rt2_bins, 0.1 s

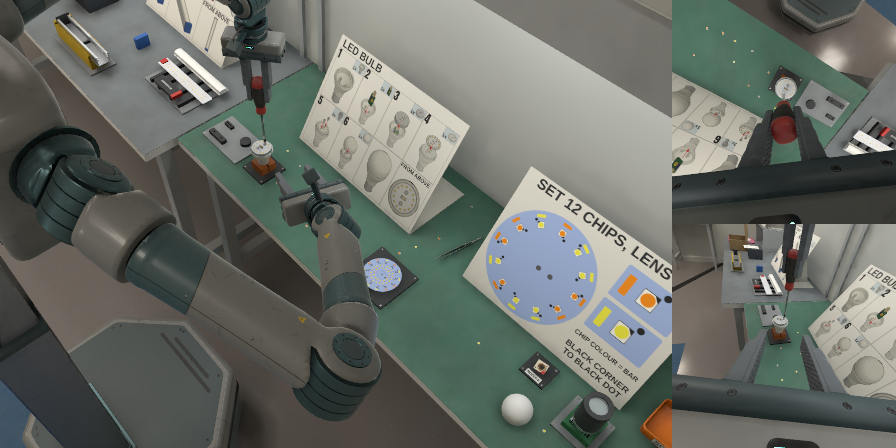R 494 -178 230, 31 86 -41, 94 -34 0, 52. L 584 54 247, 0 1 -100, -60 80 1, 29. Base. Camera -62 -924 1277, 41 45 -79, 74 -67 0

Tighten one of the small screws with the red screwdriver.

0 128 128 128 128 128 128 152 128 128 128 128 127 172 255 128 128 128
